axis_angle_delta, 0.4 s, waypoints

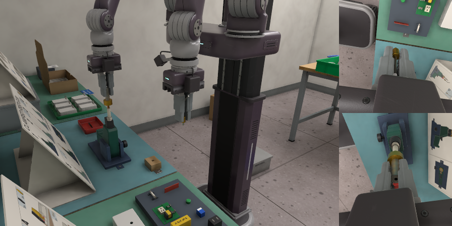R 479 4 264, 0 0 -100, 100 0 0, 13. L 382 300 267, 0 -1 -100, 100 0 0, 11. Base. Camera 757 818 553, -50 -77 -40, -84 54 0

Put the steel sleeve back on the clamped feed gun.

right position: 0.0 0.0 -1.2; gripper: 0.0
left gripper: 0.0
base: 0.0 0.0 0.0
